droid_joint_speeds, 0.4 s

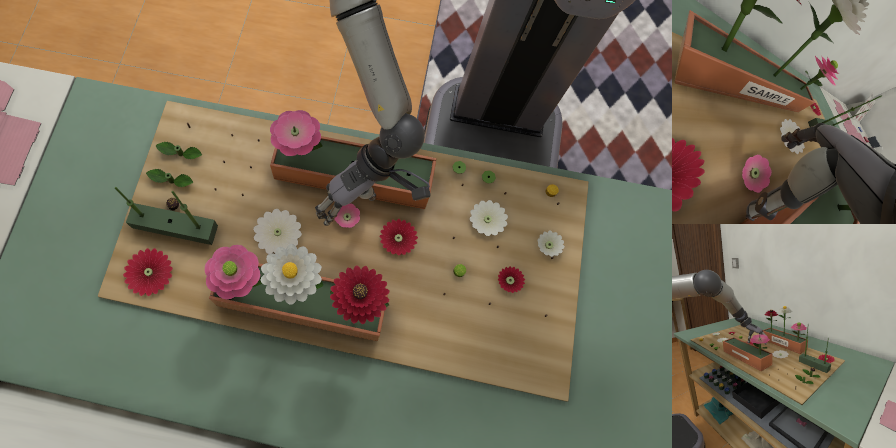R joints 118 60 34 106 -128 -64 112, 516 -336 850, 0 0 -100, 61 -79 0, 81, tips 12 -8 104, 20 86 105, 5 87 105, -9 34 55. Torso joints 766. Base. Camera 885 -263 1859, -31 -8 -95, -22 98 -1

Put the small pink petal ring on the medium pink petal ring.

[0.01, 0.01, 0.00, 0.00, 0.00, 0.00, 0.00, 0.12, 0.000, 0.020, 0.003, 0.000, -0.017, 0.000, 0.000, -0.021, 0.000, 0.000, 0.000, 0.000, 0.000, 0.000, 0.000, 0.000]
